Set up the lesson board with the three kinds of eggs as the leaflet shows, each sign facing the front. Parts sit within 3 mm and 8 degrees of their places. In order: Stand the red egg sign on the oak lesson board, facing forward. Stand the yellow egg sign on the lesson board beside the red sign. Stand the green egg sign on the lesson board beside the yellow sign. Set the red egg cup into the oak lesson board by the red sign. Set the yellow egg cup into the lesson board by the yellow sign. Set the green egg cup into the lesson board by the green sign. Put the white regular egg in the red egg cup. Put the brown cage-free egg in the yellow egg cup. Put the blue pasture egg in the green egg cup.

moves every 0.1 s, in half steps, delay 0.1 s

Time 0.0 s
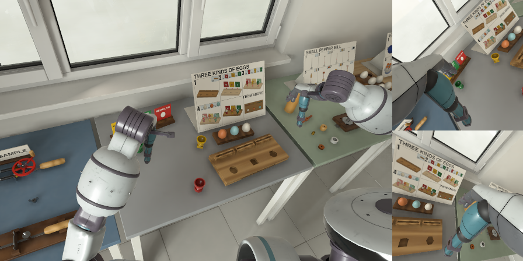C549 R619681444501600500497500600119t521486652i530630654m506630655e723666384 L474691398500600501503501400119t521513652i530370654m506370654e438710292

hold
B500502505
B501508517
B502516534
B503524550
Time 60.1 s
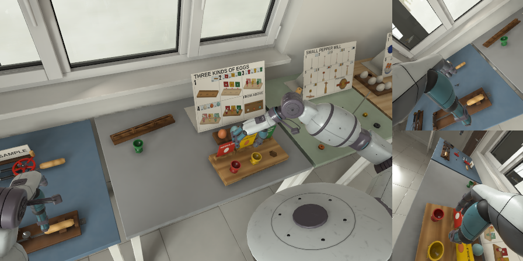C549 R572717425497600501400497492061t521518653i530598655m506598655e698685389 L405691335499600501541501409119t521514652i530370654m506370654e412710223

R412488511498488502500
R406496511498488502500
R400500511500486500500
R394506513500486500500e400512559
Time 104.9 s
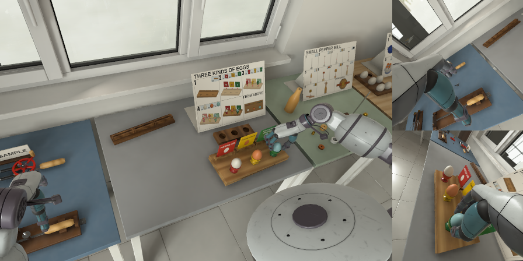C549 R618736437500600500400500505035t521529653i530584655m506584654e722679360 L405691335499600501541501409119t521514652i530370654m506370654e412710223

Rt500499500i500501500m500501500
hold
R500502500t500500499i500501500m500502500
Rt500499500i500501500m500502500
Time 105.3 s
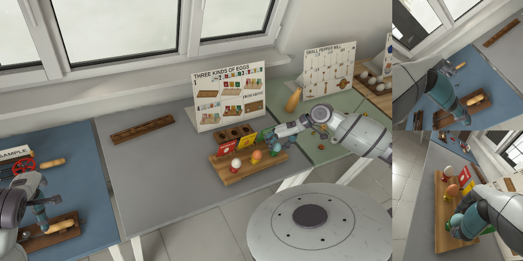C549 R618736437500600500400500505038t521527653i530586655m506585654e722679360 L405691335499600501541501409119t521514652i530370654m506370654e412710223

Rt500495500i500506500m500505500
Rt501491500i500511500m500509500
Rt501490500i500512500m500511500
Rt501491500i500509500m500510500
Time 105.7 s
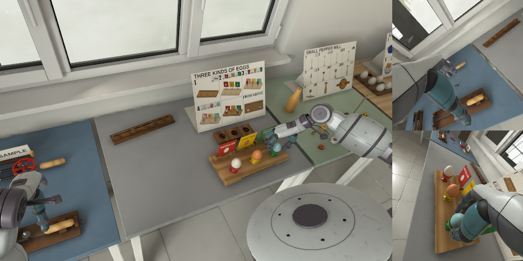C549 R618736437500600500400500505056t521520653i530596655m506594654e722679360 L405691335499600501541501409119t521514652i530370654m506370654e412710223

Rt500496500
Rm500503500
hold
hold
R500490500
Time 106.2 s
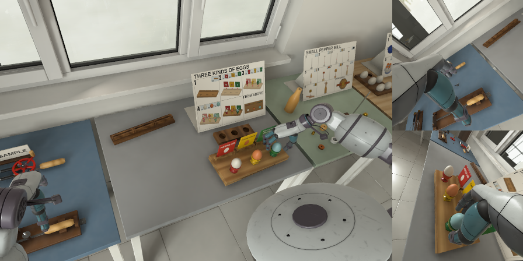C549 R618736437500600500400500505065t521515653i530600655m506600654e722679360 L405691335499600501541501409119t521514652i530370654m506370654e412710223

R500474500
R500452500
R500434500
R500424498
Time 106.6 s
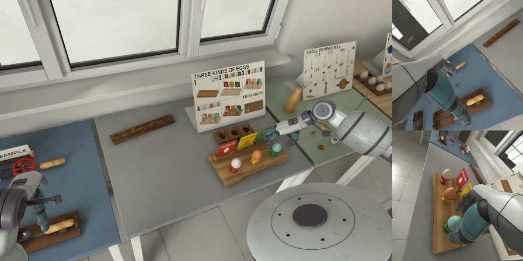C549 R618727437500600500400500505065t521515653i530600655m506600654e722679360 L405691335499600501541501409119t521514652i530370654m506370654e412710223

R500422500
R500436500
R500458500
R502478500
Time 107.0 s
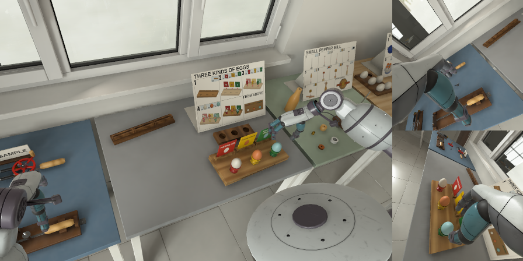C549 R618714437500600500400500505065t521515653i530600655m506600654e721678361 L405691335499600501541501409119t521514652i530370654m506370654e412710223

hold
hold
hold
hold
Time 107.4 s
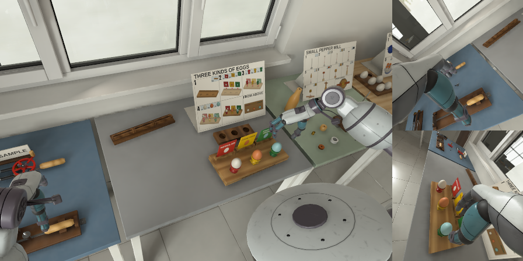C549 R618713437500600500400500505065t521515653i530600655m506600654e721678361 L405691335499600501541501409119t521514652i530370654m506370654e412710223

hold
hold
hold
hold
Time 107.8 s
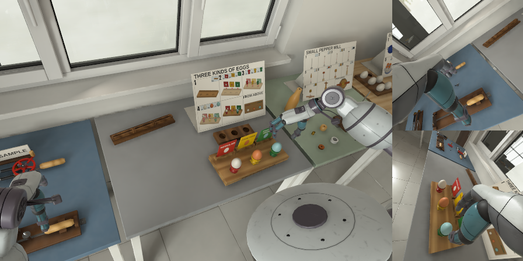C549 R618713437500600500400500505065t521515653i530600655m506600654e721678361 L405691335499600501541501409119t521514652i530370654m506370654e412710223

hold
hold
hold
hold
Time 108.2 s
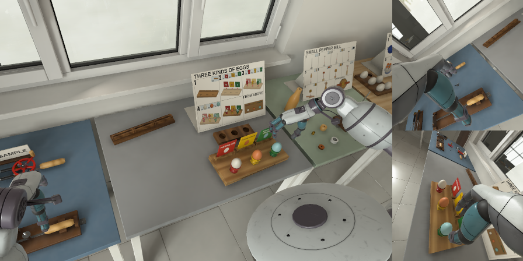C549 R618713437500600500400500505065t521515653i530600655m506600654e721678361 L405691335499600501541501409119t521514652i530370654m506370654e412710223

done
